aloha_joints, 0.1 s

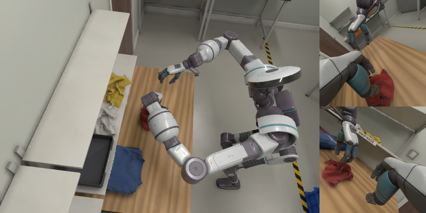R joints 94 72 -55 132 45 -56 50, 700 -241 941, 36 10 -93, 89 27 38, 55, tips 21 20 153, 30 96 155, 5 96 155. L joints 121 33 -80 91 110 -69 -44, 746 -25 911, 3 -1 -100, 16 99 0, 46, tips 21 -25 153, 30 -91 154, 6 -92 155. Torso joints 295. Base. Camera 713 890 2194, 1 -59 -81, -99 -10 7
[2.108, 0.571, -1.388, 1.597, 1.919, -1.205, -0.775, 0.39, 0.021, -0.025, 0.153, 0.030, -0.091, 0.154, 0.006, -0.092, 0.155, 1.642, 1.264, -0.954, 2.308, 0.780, -0.980, 0.865, 0.47, 0.021, 0.020, 0.153, 0.030, 0.096, 0.155, 0.005, 0.096, 0.155, 0.295, 0.000, 0.000, 0.000]

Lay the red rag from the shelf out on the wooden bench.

[2.130, 0.614, -1.405, 1.647, 1.900, -1.155, -0.672, 0.41, 0.021, -0.023, 0.153, 0.030, -0.092, 0.155, 0.006, -0.093, 0.155, 1.664, 1.242, -0.958, 2.294, 0.829, -1.007, 0.827, 0.47, 0.021, 0.020, 0.153, 0.030, 0.095, 0.155, 0.005, 0.096, 0.154, 0.295, 0.000, 0.000, 0.000]
